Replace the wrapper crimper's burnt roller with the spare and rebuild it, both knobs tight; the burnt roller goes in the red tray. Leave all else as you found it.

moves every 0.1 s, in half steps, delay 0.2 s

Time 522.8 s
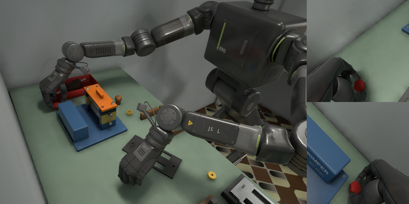C537 R420628406500600500437500423015t515525624i515565625m506544569r490540561l479539555e499576468 L501628334500600501574500567014t515474624i515434625m506456569r490460561l479461555e591563319

R508422502500492500500m500500497r500501497l500501498 L495426511e491466494
R517404503500484500500 L491412526m500500497l500499498e486466497
R527400503499474498500m500500497l500501498 L484406540e470464506
R534412503499466498500 L476410557m500499498r499499499e455464516
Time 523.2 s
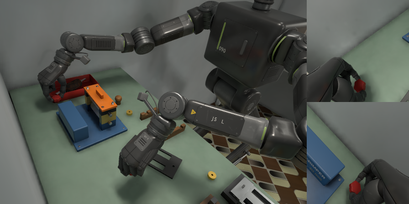C537 R421616406500600500440500420015t515525624i515565625m506544566r490541558l479540553e497574470 L500617336499600501574500567014t515474624i515434625m506456566r491459558l479461553e591559317

R539434504500462500500m500501498r499501499l500501499 L471426574e440472526
R540448502500462500500 L463438584m500499499l500499499e431480538
R541464503499462498500 L462454589r500499499e427484545
R540470502499460498500 L461464595500498500500e425486554
